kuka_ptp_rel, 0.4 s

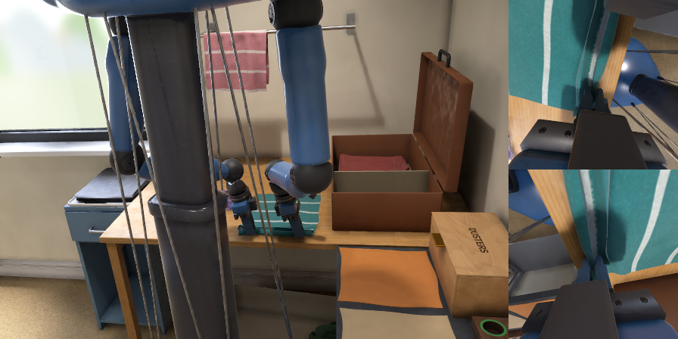R joints -35 -17 94 -15 -81 -63, 284 -138 778, 9 -24 -97, 98 20 3, 12. L joints -45 -18 95 4 -67 -34, 255 18 778, 8 -17 -98, -98 -21 -4, 9. Torso joints 798. Base. Camera -895 -507 1516, 85 37 -38, 37 -93 -8

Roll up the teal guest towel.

R: PTP_REL {A1 -0.25, A2 -0.13, A3 0.93, A4 0.05, A5 -0.83, A6 0.04}
R: GRIP(9.5)
L: PTP_REL {A1 -0.17, A2 -0.35, A3 1.07, A4 -0.12, A5 -0.66, A6 0.25}
L: GRIP(7.4)
